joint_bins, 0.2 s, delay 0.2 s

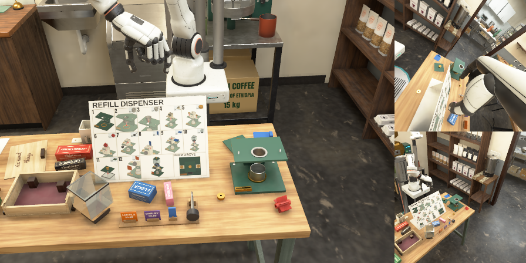R joints 30 13 75 -99 -126 119, 531 -131 395, 3 1 -100, 20 98 1, 60, tips 21 11 176, 21 122 178, 9 62 105, -14 57 94, -30 56 85. Torso joints 531. Base. Camera 1609 -10 940, -80 2 -61, 5 100 -3

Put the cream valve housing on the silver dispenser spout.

151 127 131 123 136 128 112 128 128 128 128 128 128 128 128 128 128 128 128 128 128 128 128 128 128 128
